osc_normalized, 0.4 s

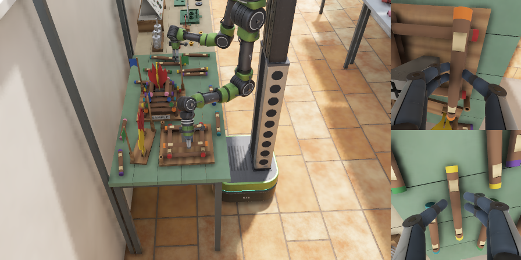R 457 -418 873, 2 9 -100, 9 99 10, 30, tips 0 -25 146, 12 23 146, -12 23 147. L 376 452 924, 0 -11 -99, 0 99 -11, 18, tips 0 18 144, 12 -17 146, -12 -17 146. Base. Camera 325 1640 2203, 1 -71 -71, -100 3 -4

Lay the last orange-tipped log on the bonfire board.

[0.000, 0.000, 0.000, 0.000, 0.000, 0.000, 0.52, 0.000, 0.000, 0.000, 0.000, 0.000, 0.000, 0.000, 0.000, 0.000, -0.005, 0.001, -0.051, 0.000, 0.000, 0.000, 0.95, 0.000, 0.000, 0.000, 0.000, 0.000, 0.000, 0.000, 0.000, 0.000, 0.000, 0.000, 0.000]
